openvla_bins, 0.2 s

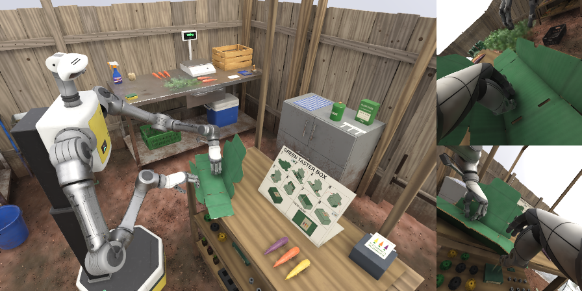R -142 205 1207, 47 59 66, 83 -55 -10, 57, tips 13 14 134, 25 88 135, 6 88 135, -12 88 131. L -27 150 1414, 2 88 48, -18 -47 86, 13, tips 16 -36 134, 24 -65 135, 7 -65 135, -12 -66 131. Base. Camera 1822, 0 -82 -57

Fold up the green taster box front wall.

117 132 151 124 145 115 142 128 128 128 128 128 128 128 128 128 128 128 128 128 128 128 128 128 128 44 128 128 128 128 128 128 128 128 128 128 128 128 128 128 128
